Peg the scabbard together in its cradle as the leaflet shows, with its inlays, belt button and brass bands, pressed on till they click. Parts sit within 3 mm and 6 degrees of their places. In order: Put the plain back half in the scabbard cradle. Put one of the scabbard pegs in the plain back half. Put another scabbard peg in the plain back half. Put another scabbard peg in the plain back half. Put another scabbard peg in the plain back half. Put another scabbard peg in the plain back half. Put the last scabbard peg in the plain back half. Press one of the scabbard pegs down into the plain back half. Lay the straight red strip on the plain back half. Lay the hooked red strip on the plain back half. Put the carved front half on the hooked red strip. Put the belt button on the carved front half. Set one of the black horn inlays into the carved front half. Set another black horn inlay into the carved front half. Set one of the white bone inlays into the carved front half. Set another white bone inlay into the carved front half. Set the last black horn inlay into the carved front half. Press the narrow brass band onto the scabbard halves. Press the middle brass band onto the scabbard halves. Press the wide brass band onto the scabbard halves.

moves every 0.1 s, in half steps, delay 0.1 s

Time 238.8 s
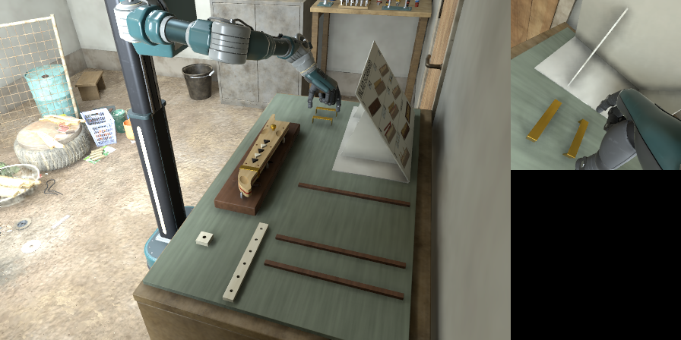C536 R554658549499600500593501464054t515499624i515594626m506544574r490540566l479539559e480583497

hold
hold
hold
hold
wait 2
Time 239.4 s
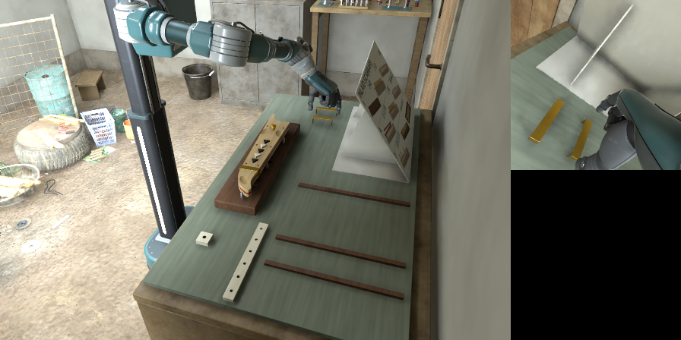C536 R554659549500600501593500464054t515499624i515594626m506544574r490540566l479539559e480584497

R498500501
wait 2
R499498503
R497510503
R494532507497498499500e503516507
R492546507e504518509
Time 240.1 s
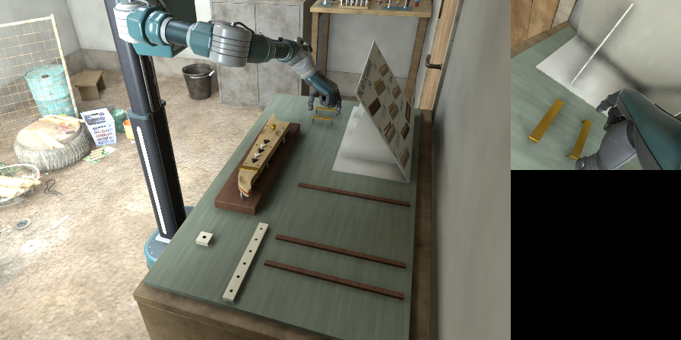C536 R554660549500600500593500464054t515499624i515594626m506544574r490540566l479539559e480585497

R496540506
R499526503
hold
hold
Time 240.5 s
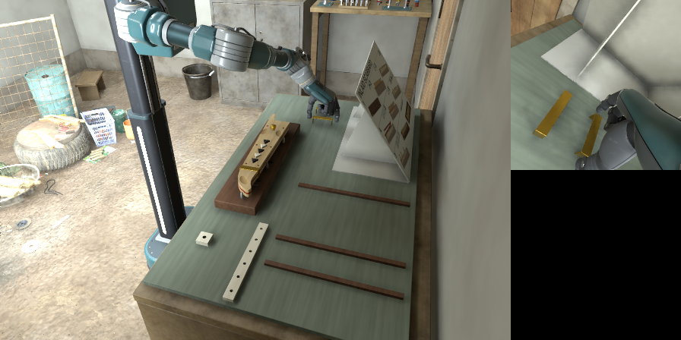C536 R553668549500600500593500465054t515499624i515594626m506544574r490540566l479539559e481588498

hold
Rt500505500i500496500
hold
Rt500505500i500496500
Rt500505500i500496500
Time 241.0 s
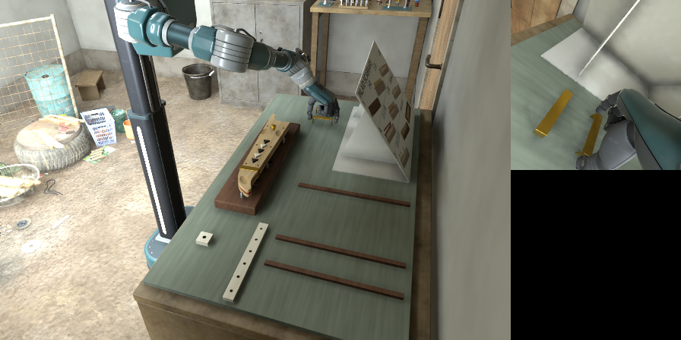C536 R553668549500600500593500465048t515503624i515590626m506544574r490540566l479539559e481588498

Rt500505500i500496500
Rt500505500i500496500
Rt500501500i500499500
Rt500512500i500487500m500500499r500500499l500500499
R497500503t501525498i501475498m500500497r500500497l500500497
Rt502534494i503466494l501500497
